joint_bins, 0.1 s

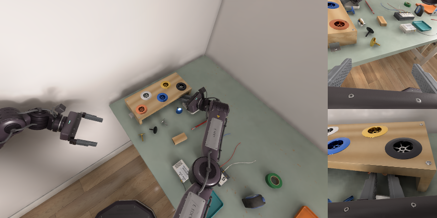R joints 85 35 -88 17 -47 58 -135, 758 -362 822, 58 70 -41, 76 -65 -4, 19. L joints 76 47 -60 95 -62 35 -112, 515 30 921, -6 -88 -47, -98 -4 18, 110. Torso joints 516. Camera 259 -226 1544, 51 -4 -86, -2 -100 4

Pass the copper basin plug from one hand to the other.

128 127 126 127 131 129 131 43 128 128 128 128 128 128 128 255 128
